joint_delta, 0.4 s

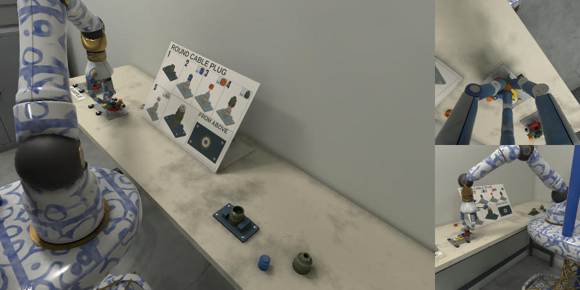R joints -63 41 -12 82 9 59 -58, 361 444 77, -1 -2 -100, -31 95 -1, 10, tips 0 -12 147, 12 7 146, -12 7 146. Torso joints 482. Base. Camera -25 -487 612, 59 54 -60, 72 -69 9

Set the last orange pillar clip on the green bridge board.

R506514509491502489486490t500503499i496498498m505497498 B500500500
